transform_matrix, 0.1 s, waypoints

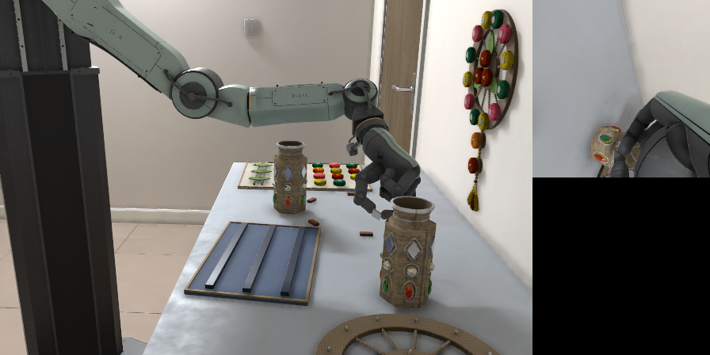R 642 435 105, 32 -72 -62, 80 56 -23, 3, tips 22 39 129, 25 70 131, 8 54 76, -14 51 67. Camera 1261 -188 431, -82 50 -29, 52 85 1
matrix: -0.514 0.795 0.322 0.642 0.417 0.559 -0.716 0.435 -0.750 -0.234 -0.619 0.105; gripper: 0.003; thumb: 0.022 0.039 0.129; index: 0.025 0.070 0.131; middle: 0.008 0.054 0.076; ring: -0.014 0.051 0.067

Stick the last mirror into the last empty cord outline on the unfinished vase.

matrix: -0.529 0.745 0.405 0.645 0.280 0.604 -0.746 0.448 -0.801 -0.281 -0.529 0.108; gripper: 0.001; thumb: 0.023 0.046 0.126; index: 0.025 0.064 0.128; middle: 0.008 0.053 0.076; ring: -0.013 0.051 0.068
